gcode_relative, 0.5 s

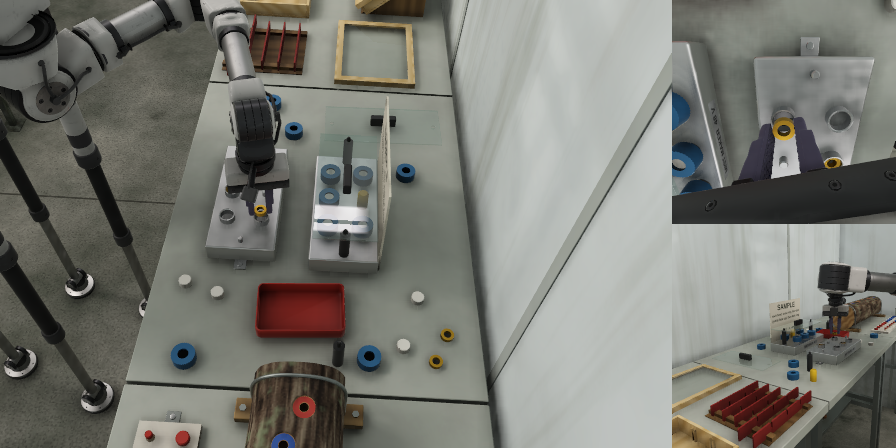R 632 40 83, -1 0 -100, -87 -50 1, 23. Base. Camera 984 -621 968, -18 60 -78, 94 33 4

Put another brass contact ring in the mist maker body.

G91 G1 X0.3 Y0.3 Z-13.1 A0.0 B0.0 C0.0 S18.9
